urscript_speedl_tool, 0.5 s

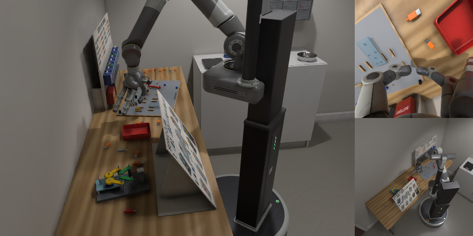R -225 670 1333, 0 100 0, -59 1 -81, 10, tips 0 -18 158, 30 125 157, 0 15 160, -30 124 157. Base. Camera 1611, -2 50 87, 100 4 0

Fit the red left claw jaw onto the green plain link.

speedl(in_tool([-0.145, -0.193, 0.013, 0.02, 0.00, -0.24]), a=5)
rq_move(238)
set_thumb([0.000, 0.000, 0.000])
set_index([0.000, 0.000, 0.000])
set_middle([0.000, 0.000, 0.000])
set_ring([0.000, 0.000, 0.000])
set_base([0.000, 0.000, 0.000])
